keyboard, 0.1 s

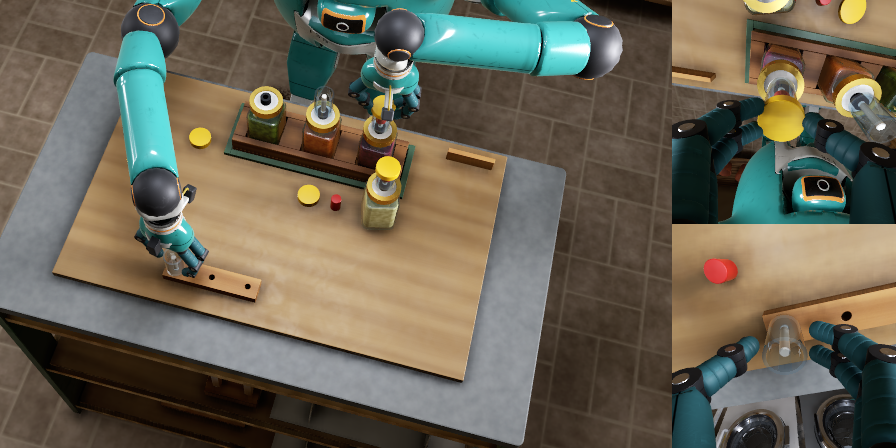R -198 1405 614, 0 100 -1, 91 0 -40, 42, tips 0 -30 145, 12 29 147, -12 30 147. L 150 1257 839, 0 99 14, -99 -1 12, 31, tips 0 24 145, 12 -24 146, -12 -25 147. Base. Camera 1479, 5 90 44, 100 -6 0

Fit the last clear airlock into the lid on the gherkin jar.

L> d1 f1 k2 x15
